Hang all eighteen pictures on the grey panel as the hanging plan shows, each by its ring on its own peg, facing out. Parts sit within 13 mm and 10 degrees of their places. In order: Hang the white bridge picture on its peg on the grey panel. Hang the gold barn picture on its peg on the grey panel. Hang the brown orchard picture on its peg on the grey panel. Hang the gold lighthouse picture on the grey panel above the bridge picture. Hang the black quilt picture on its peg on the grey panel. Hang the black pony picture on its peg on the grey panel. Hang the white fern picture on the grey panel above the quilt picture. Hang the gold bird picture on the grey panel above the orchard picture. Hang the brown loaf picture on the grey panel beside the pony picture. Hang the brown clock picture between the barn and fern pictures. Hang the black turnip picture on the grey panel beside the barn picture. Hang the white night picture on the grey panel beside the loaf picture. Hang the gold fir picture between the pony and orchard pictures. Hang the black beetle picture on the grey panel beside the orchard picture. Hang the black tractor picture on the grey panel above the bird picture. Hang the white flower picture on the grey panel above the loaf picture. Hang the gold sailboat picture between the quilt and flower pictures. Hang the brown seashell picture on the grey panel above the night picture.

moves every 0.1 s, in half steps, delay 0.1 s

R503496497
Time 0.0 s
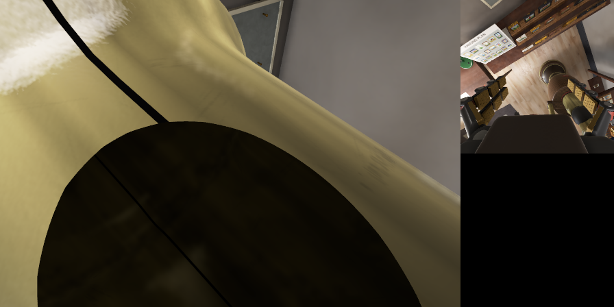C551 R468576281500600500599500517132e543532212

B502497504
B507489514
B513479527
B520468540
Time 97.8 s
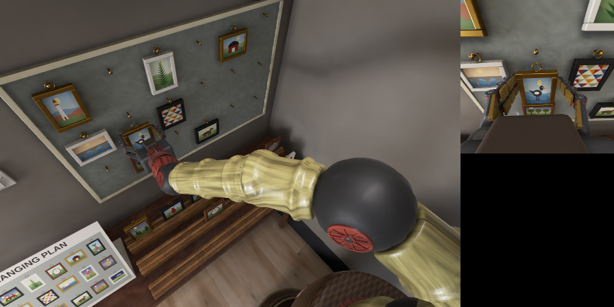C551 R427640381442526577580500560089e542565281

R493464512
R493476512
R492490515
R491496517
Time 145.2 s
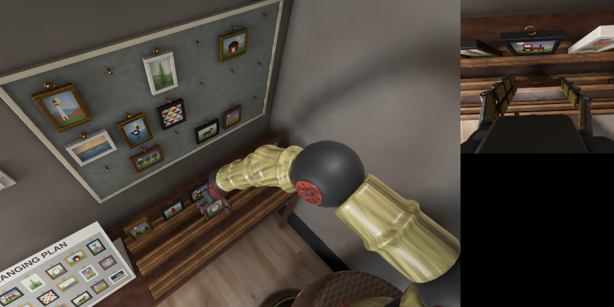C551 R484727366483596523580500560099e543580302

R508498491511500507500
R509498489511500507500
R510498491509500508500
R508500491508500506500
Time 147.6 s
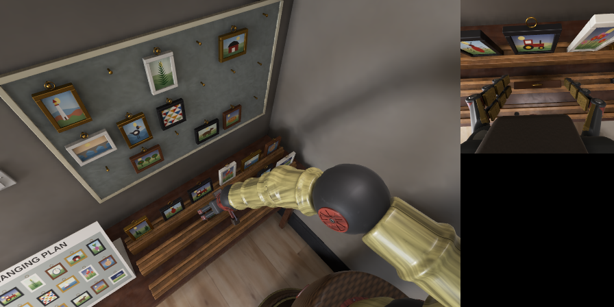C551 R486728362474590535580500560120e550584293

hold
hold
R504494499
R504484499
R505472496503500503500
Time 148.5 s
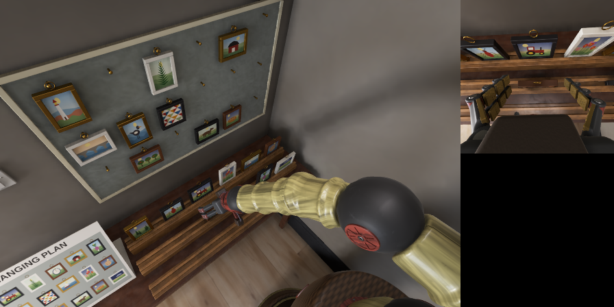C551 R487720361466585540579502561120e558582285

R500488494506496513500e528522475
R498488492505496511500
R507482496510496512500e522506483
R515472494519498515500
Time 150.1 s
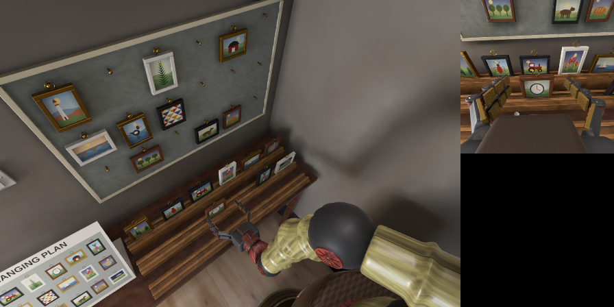C551 R494723352443528577580500560120e551602285

hold
hold
R502498499
hold
hold
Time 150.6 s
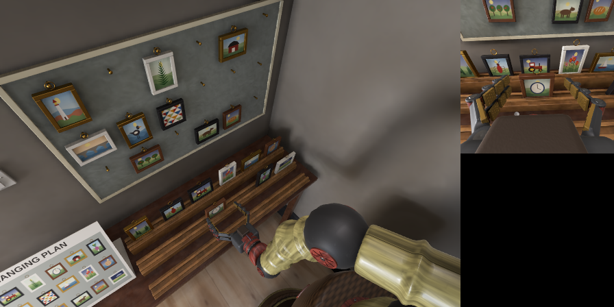C551 R494724352442526578580500560120e550604286

R495506506
R489516514
R482528524500498500500
R479532529
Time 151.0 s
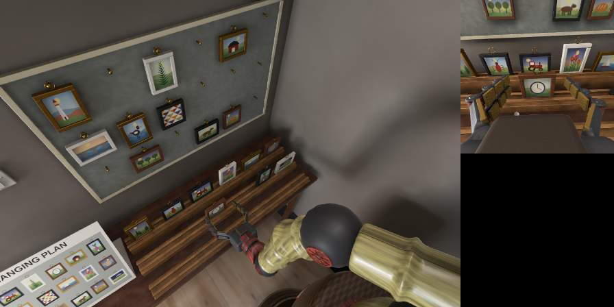C551 R493726354442526578580500560120e549606287

R483524528
R487512520500500500468
R493502512
R497498505
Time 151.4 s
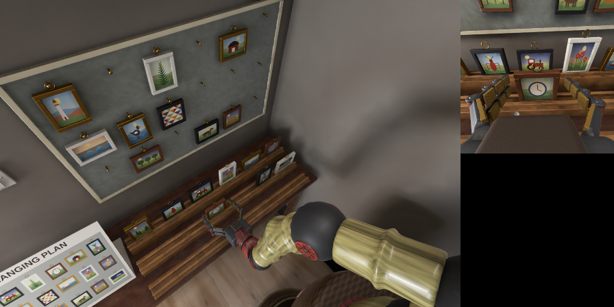C551 R488732360442526577580500560120e546613291

hold
hold
hold
hold
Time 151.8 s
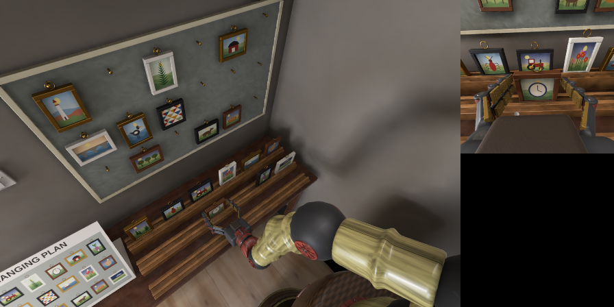C551 R488732360442526577580500560104e546613291

hold
hold
R502484499
R502468501
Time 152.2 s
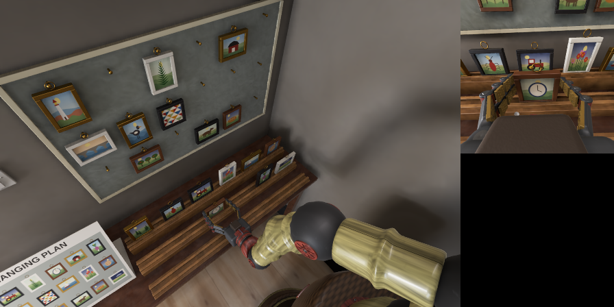C551 R488732360442526577580500560099e546613291

R501442504
R502420508
R501402518
R501392531
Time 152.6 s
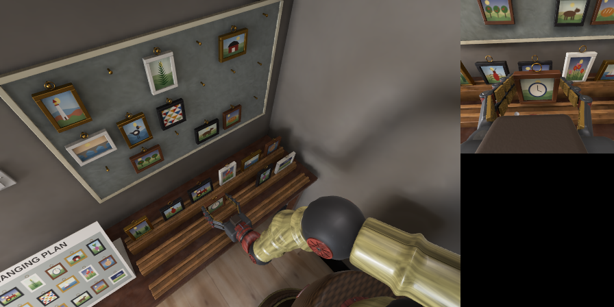C551 R488719361442526577580500561099e549603289

R500390542
R499392546
R498394549501502502500
R498394551
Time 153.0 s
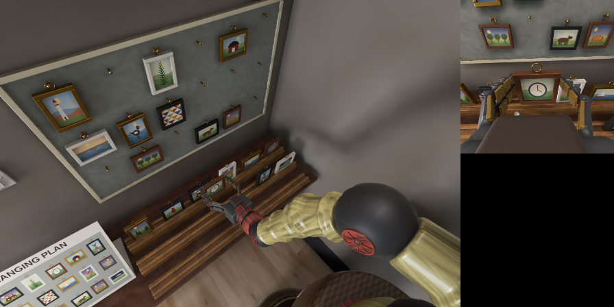C551 R487697370442526577580500560099e557586286

R499394552
R500396554
R500398554
R498396557
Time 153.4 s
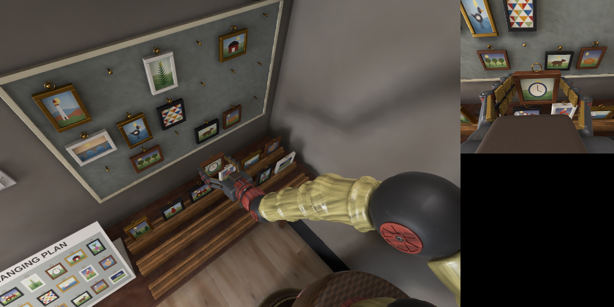C551 R486676381442526577580500560099e565574282

R498398557
R500398556
R500398556
R500398556
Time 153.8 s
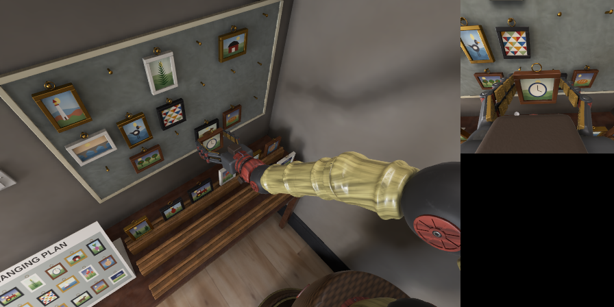C551 R486655393442526577580500560099e570565280

R498400557
R499400559
R501400558
R501400558
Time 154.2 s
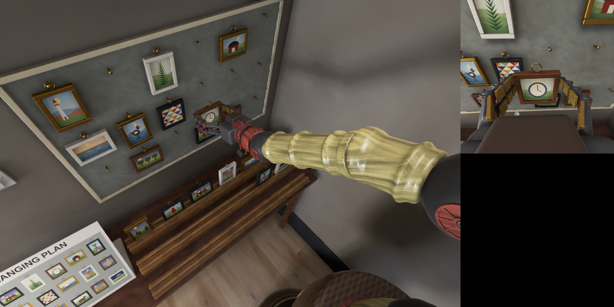C551 R485637404442526577580500560099e573559279

R501400558
R500404556
R500416550
R500430542
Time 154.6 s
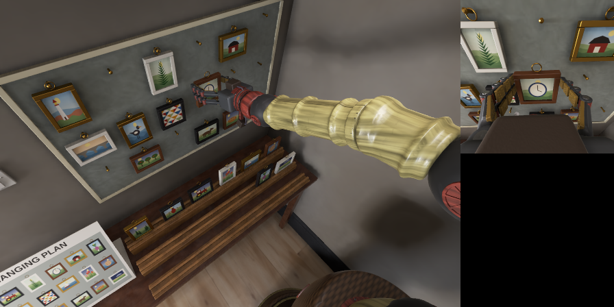C551 R484614418442526577580500560099e573554282

R500450527
R503466516
R504482505
hold
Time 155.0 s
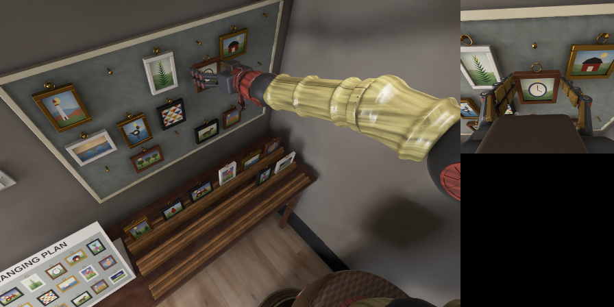C551 R484605424442526577580500560099e573550285

hold
hold
R498486501
R497474503
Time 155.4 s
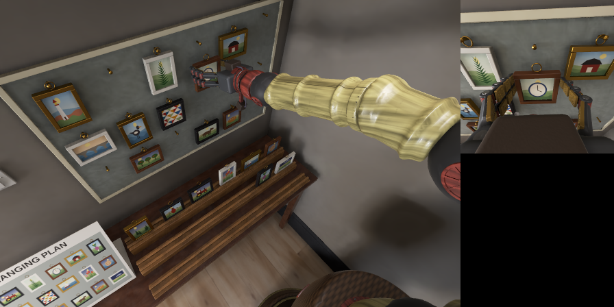C551 R484605424442526577580500560099e573550285

R493464506
R492462507
R490466509
R491478511
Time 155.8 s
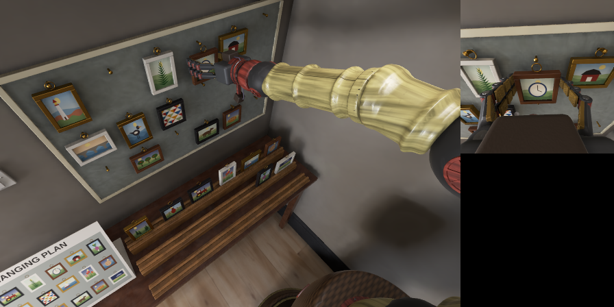C551 R482598425442526577580500560099e572548285

R492488515
R490494515
R491498513
R494500508
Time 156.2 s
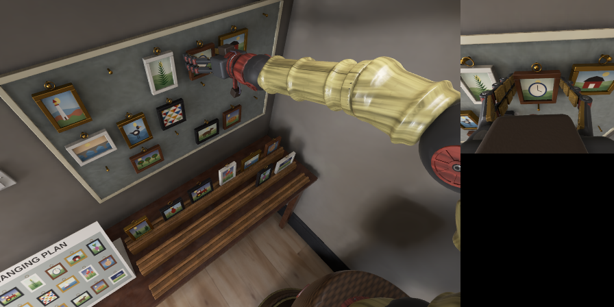C551 R479597428442526577580500560099e570548288

R499502502
R502502499
R502500499
hold
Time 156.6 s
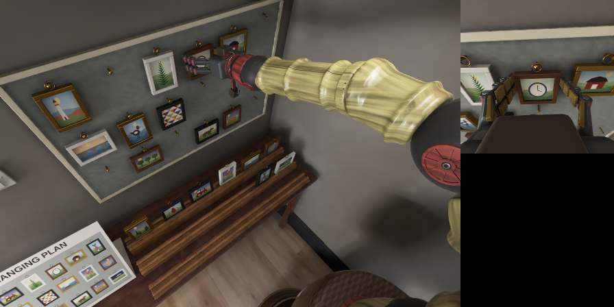C551 R478598430442526577580500560099e569549290

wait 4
R503498497
R505498494
hold
R503498497
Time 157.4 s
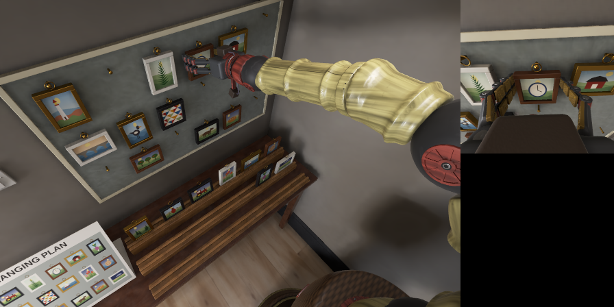C551 R478598430442526577580500560099e569549290

hold
hold
R502498499500500500512
hold
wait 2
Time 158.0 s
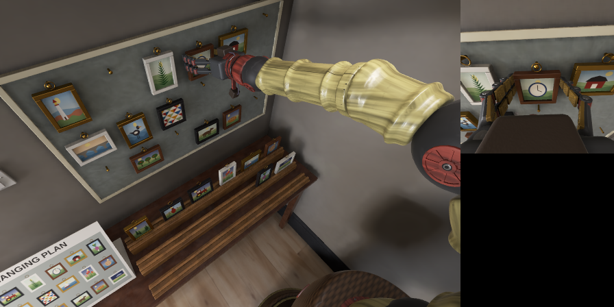C551 R478598430442525577580500560099e569549290

hold
hold
R508494491
R514496483
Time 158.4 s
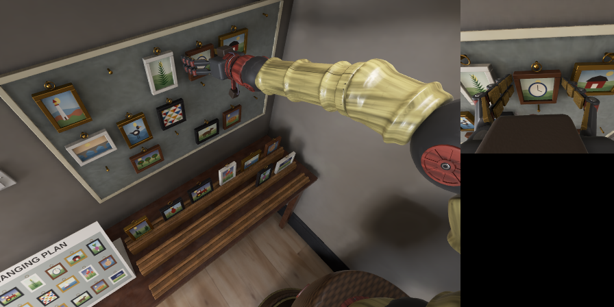C551 R478599430442526577580500560111e569549290

R526498467
R543500448
R558514435
R568534434
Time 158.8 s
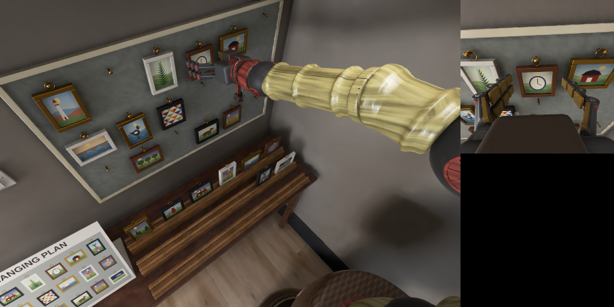C551 R483599423442526577580500560111e573547283

R570558442498500501495
R569572452
R566584462
R563588467
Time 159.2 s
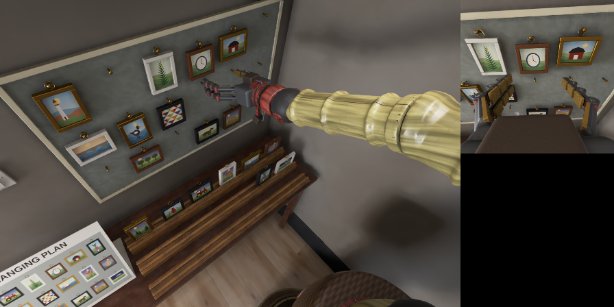C551 R498610410442525577580501560111e581547273

R562590471
R560590472
R560592476
R556594479
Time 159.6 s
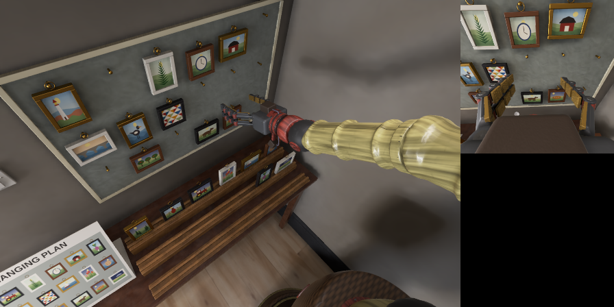C551 R510629404442526577580501560106e583550273

R553596482
R554596484
R552596485500500500500
R552598485
